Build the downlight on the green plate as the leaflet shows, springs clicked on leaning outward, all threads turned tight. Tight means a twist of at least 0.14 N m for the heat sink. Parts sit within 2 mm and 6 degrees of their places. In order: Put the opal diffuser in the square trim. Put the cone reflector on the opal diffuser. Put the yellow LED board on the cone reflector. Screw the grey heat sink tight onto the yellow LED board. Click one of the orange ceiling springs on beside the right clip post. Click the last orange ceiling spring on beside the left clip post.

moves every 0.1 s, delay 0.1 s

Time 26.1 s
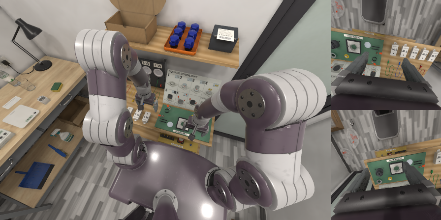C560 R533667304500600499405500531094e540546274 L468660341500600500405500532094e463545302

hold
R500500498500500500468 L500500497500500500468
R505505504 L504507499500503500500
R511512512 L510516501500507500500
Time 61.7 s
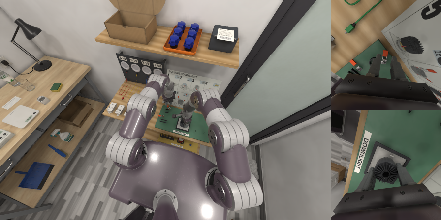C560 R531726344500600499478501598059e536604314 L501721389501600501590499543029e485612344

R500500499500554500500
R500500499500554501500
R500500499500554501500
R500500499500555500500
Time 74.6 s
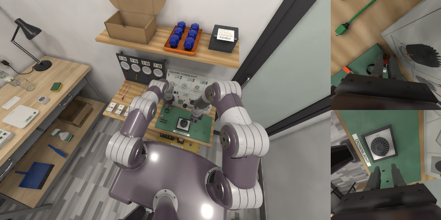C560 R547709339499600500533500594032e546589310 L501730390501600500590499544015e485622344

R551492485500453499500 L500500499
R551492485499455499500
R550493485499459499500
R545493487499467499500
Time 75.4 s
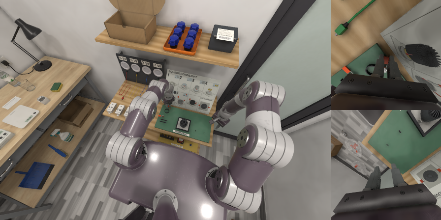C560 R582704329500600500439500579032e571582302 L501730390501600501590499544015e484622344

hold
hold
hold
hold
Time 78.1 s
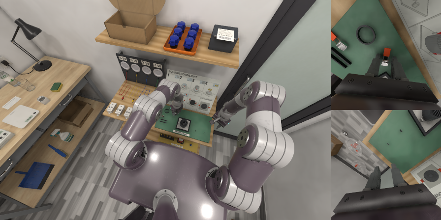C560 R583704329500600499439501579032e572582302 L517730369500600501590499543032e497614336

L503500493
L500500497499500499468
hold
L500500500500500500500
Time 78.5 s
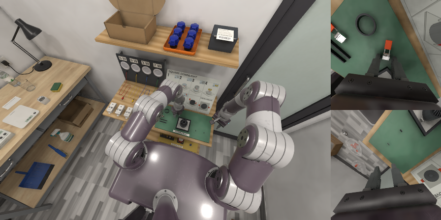C560 R582704329500600499439501579032e572582302 L518730366500600501590499543024e499613335

hold
hold
hold
L500494499500495498500
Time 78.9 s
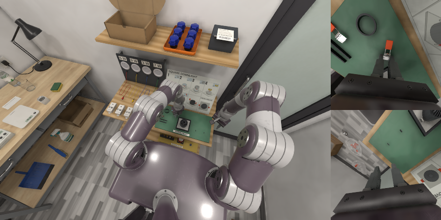C560 R583704329500600499439501579032e572582303 L518730366500600500590500543016e499613335

L501487499499487497500
L501485498497474496500
L501487497496463494500
L502488496494458493500
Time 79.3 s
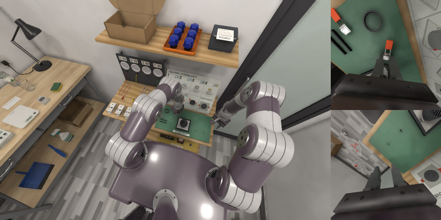C560 R582704329500600499439501579032e572582302 L519726366504600499579497562016e497609336

L503490495493457493500
L502492493491457493500
L503492494490458494500
L503493493488458494500
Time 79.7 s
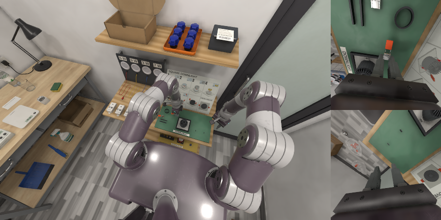C560 R583704329500600499439501579032e572582302 L520722364517598495524500597016e494604337

R498499499500498500500 L503494493487458494500
R491499502500493502500 L503494493486459495500
R483498504501486504500 L503495492484459496500
R475497507503474506500 L503495492483459496500
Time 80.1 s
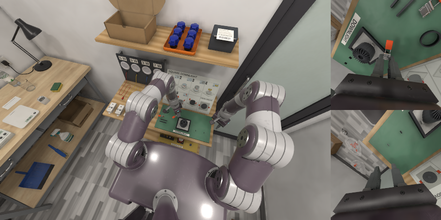C560 R581704330499600499435500576032e571582303 L522720361529595491461520590016e490603338

R470497509506464508500 L503495492482460496500
R470497509508460509500 L503495492481461497500
R470497509509458509500 L504495492479461497500
R472497508511458508500 L504495492478463497500
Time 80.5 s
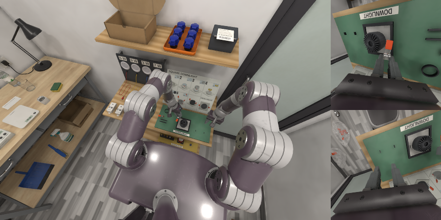C560 R569703334487599503407487536032e568583302 L523718358541590487419542541016e488602339

R473496508513458508500 L503495492477463498500
R473496508515459508500 L503494492476464499500
R473496508516459507500 L503494492475464499500
R472496508518459506500 L503495491474465499500
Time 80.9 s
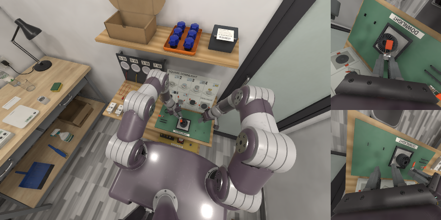C560 R557702337472596509408475471032e565585300 L525716355552584483416548475016e485603340

R471496508519460506500 L503494491473466499500
R470496509520463506500 L504493490472467500500
R470496510520466505500 L504493490472469500500
R475496507516475503500 L503494490477476500500
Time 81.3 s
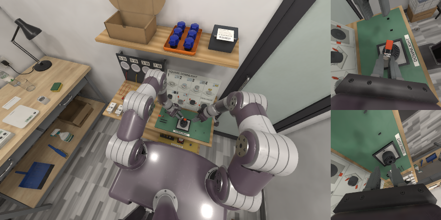C560 R545701342457589513445485418032e561590298 L527713351562576480445525420016e483604342

R481497505511484502500 L502495492483483500500
R490498502506492502500 L501497495491491500500
hold
R500499499
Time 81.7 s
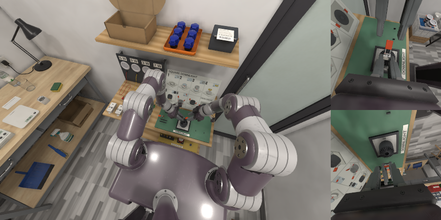C560 R537700344450585515469499405032e559593297 L528712348568570479469501405016e482604343

hold
R499500499
R494508500500500499500 L500499499500500500500
R488516501
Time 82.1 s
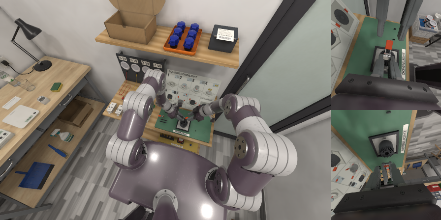C560 R536701344449585516469499405032e558593297 L528712348568570479469501405016e482604343

R488517502
R491514502501500499500
R495507500
hold
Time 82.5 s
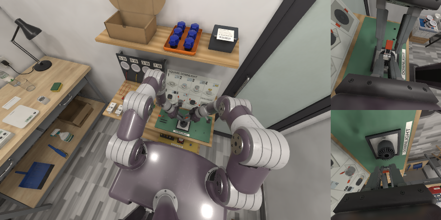C560 R532708345451586515469500405032e556599299 L528712348568570479469501405016e482604342

R500499498
R501499499500500500468
hold
hold
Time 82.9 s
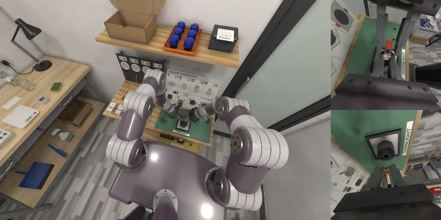C560 R532708346451586516470500405027e555599299 L528712348568570479469501405016e482604343

hold
hold
hold
L500499499500500500515
hold
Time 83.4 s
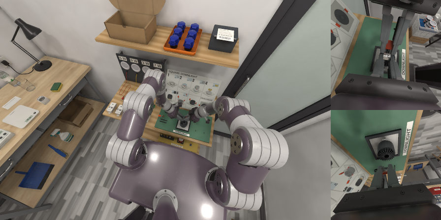C560 R532708345451586516470500405015e555599299 L528712348568570479469501405016e482604343

hold
hold
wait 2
R506500495497500495500 L491491501
R513501491495500489500 L482483504502502501500
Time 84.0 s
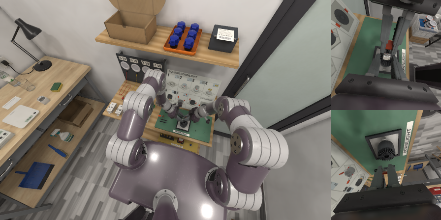C560 R532708345452586515469500405015e555599299 L527711348568570479469501405031e482604343

R518502490494500482500 L474485507510509503500
R520504489492501477500 L469491510518518506494
R517509491492501476500 L470497511523526509500
R514515494494500477500 L474502510526531510500
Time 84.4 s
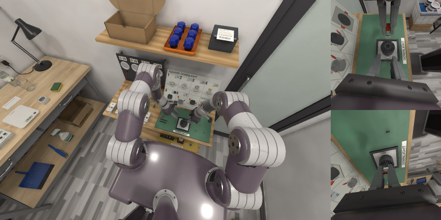C560 R540710341477597505469498405015e552593302 L516706353559578481452516414025e476596343

R508517497496500482500 L477505509526534511500
R502517499498500489500 L478505508524535512500
R500516499500500495500 L478504508521536513500
R499514499 L477504508519537515500
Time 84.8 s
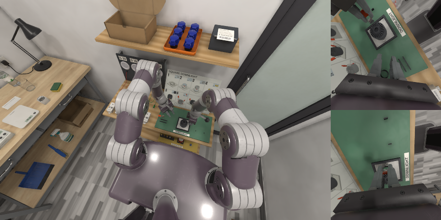C560 R543718340499600499468499405015e545596308 L505708357537592488414530459025e477590340

R499507499 L477504508516538515500
R500501499 L476503509513538515500
L473504510511538516500
L472504511508534515500
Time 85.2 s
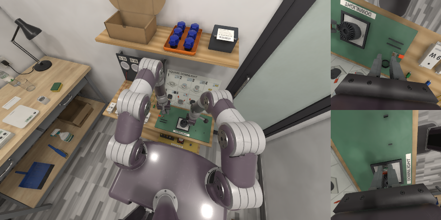C560 R542721340500600500468500405015e544600309 L494710361512599496402512518025e480588339

L475503510505521510500
L480502508
L489501504
hold
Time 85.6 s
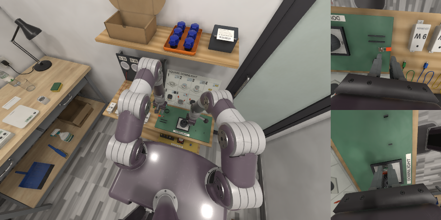C560 R542721340500600500468500405015e544600309 L485711366500600501410500543025e478588341

hold
hold
hold
R500500499
